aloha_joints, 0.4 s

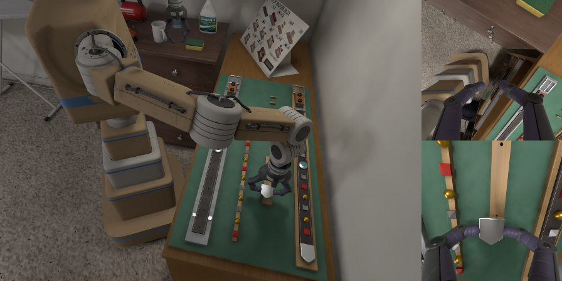R joints 91 51 -112 60 -70 11 130, 426 -511 50, 0 0 -100, 87 -49 0, 35, tips 0 -27 130, 0 25 130. L joints 128 35 -114 130 -69 22 3, 309 235 213, 0 0 -100, 100 1 0, 25, tips 0 21 146, 0 -20 147. Torso joints 513. Base. Camera 102 -813 757, 23 61 -76, 95 -31 4
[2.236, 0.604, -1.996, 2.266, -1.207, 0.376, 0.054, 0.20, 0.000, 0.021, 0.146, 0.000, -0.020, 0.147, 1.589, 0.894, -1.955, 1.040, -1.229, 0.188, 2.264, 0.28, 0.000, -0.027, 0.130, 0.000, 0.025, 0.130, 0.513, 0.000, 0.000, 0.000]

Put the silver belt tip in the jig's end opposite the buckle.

[2.233, 0.604, -1.998, 2.265, -1.206, 0.372, 0.053, 0.20, 0.000, 0.021, 0.146, 0.000, -0.020, 0.147, 1.623, 1.204, -1.937, 1.479, -1.232, 0.039, 2.365, 0.16, 0.000, -0.020, 0.127, 0.000, 0.015, 0.126, 0.514, 0.000, 0.000, 0.001]
